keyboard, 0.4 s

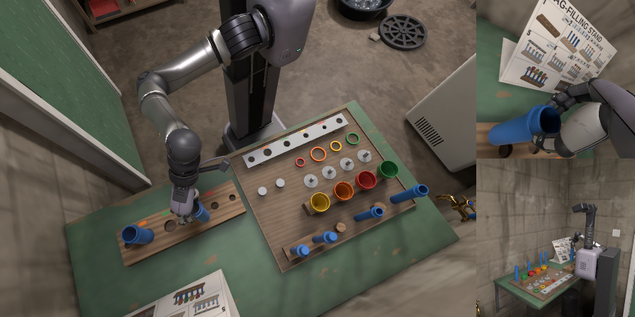R -136 630 107, 2 100 0, -27 0 -96, 31, tips 13 17 104, 20 60 105, 5 60 105, -8 36 47. Base. Camera 869, -3 93 36, 100 3 0

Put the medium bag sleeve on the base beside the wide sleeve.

> a78 f15 s15 e8 x15
